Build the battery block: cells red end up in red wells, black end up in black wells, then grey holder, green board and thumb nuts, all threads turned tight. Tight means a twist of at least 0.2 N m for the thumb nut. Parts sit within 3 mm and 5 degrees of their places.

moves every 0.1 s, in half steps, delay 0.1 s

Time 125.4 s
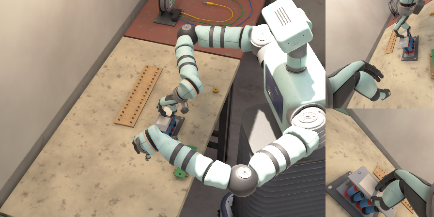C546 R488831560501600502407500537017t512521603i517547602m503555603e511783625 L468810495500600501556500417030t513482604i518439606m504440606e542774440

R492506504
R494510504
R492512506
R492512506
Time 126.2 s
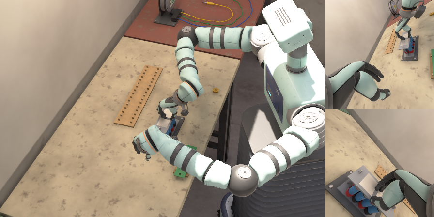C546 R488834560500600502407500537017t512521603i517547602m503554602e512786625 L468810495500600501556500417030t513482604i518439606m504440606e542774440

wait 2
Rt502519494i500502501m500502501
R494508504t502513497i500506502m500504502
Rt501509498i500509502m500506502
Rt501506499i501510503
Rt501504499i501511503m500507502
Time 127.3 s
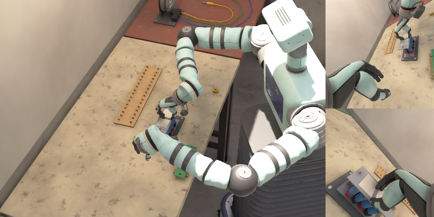C546 R487834560500600502407499537024t512518603i517552602m503558603e512786625 L468810495500600501556500417030t513482604i518439606m504440606e542774440

R498508506t501498501i500513503m500507502
R496506506t501489501i501520503m500514502
R496498504t500484501i501520501m500516501
R498494502t500485500i501519500m500513500
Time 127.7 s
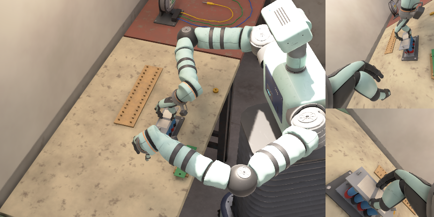C546 R487834560500600502407499537036t512514604i517561605m503566605e512786625 L468810495500600500556500417030t513482604i518439606m504440606e542774440

R500490502i500513499
R500488502i500504500
hold
Ri500498500
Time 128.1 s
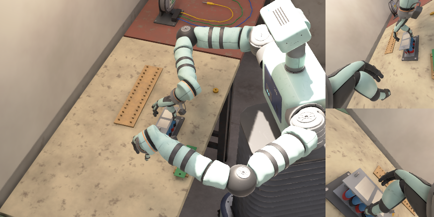C546 R486833561500600502407499537066t512500604i518580605m503578605e512785626 L467810495500600500556500417030t513482604i518439606m504440606e542774440

hold
hold
R502496500i500501500m500501500 Lt500504500i500496500m500496500
hold
R504494500
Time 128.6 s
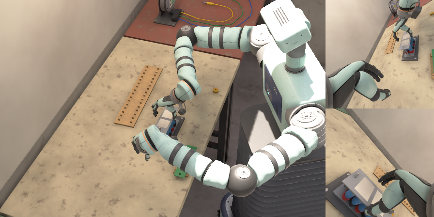C546 R486833560500600502407499537067t512499604i518579605m503579605e512785625 L468810495500600500556500417033t513483604i518437606m504438606e543774440

R504492502
R502486502
R502476502 L504498502
R503464514500496500500 L510502508500496500500
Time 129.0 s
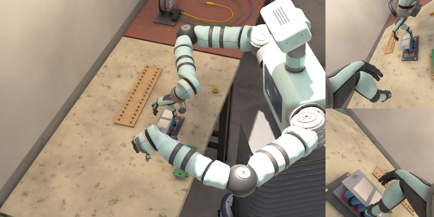C546 R486831560500600502407499537067t512499604i518579605m503579605e512784626 L468810495500600500556500417038t513486604i518435606m504436606e543774440

R506454532500490500500 L523508515500490500500
R507454560500480500500e530500575 L543520528500480500500
R510458586498472500500e551514606 L560530541500470500500
R511466608498464500500e576514624 L575538552500464500500
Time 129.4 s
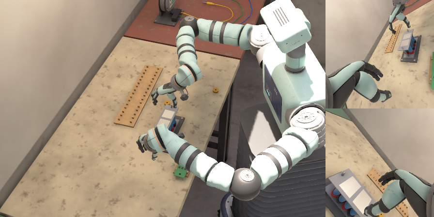C546 R486822570500600502404499526067t512499604i518579605m503579605e515780635 L474814499500600500565500424038t513486604i518435606m504436606e545774437

R512472622500460500500e603504633 L583544558500460500500
R510476626500460498500 L583552556500460498500
R510476624500458498500 L579558552500462498500
R512476622500458498500 L572566547500468500500
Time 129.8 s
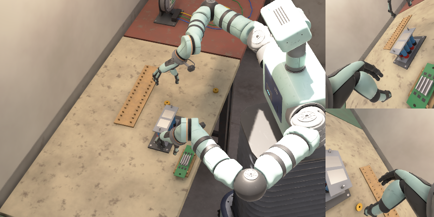C546 R489817596500600500400500497067t512499604i518579605m503579605e537780663 L491825511500600500584500446038t513486604i518435606m504436606e548772434

R512474618500458500500 L562568541502474500500
R511476604500460500500 L548564530502480500500
R508476588500466500500 L533556518500486500500
R503480564500478502500 L518540509500492500500
